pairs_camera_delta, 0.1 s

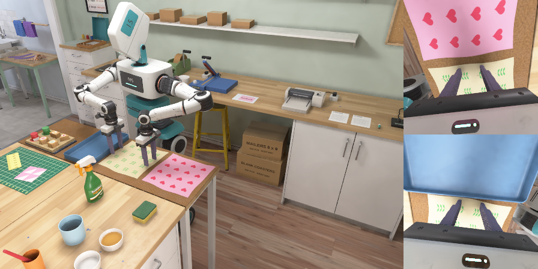R -482 81 1733, 2 86 51, 49 -45 75, 57. L -274 138 1628, 2 86 50, -50 45 -74, 57. Base. Camera 1837, -2 -86 -50

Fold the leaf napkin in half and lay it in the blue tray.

R: position x=+1 y=+7 z=+5 rotation rx=-0.1 ry=+0.0 rz=-0.1 | L: position x=+0 y=+8 z=+5 rotation rx=-0.3 ry=-0.6 rz=+0.0 | base forward=+0 left=+0 turn_left=+0.0
